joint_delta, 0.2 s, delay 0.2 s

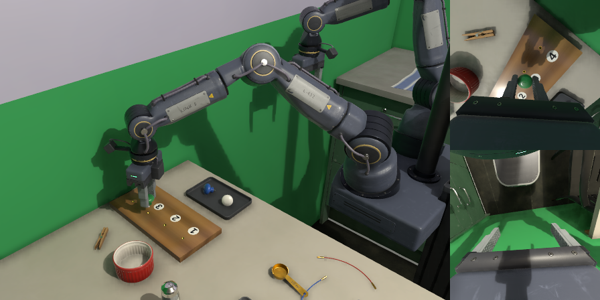R joints -53 33 -11 91 -9 71 47, 373 59 204, 0 0 -100, 0 100 0, 110. L joints 25 47 -53 57 29 70 144, 410 657 65, 2 2 -100, 50 -86 0, 31. Torso joints 541. Camera -351 1087 727, 63 -58 -52, -68 -73 -1

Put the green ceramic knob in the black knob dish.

R500501500499500500500500 L482322593725509343131495
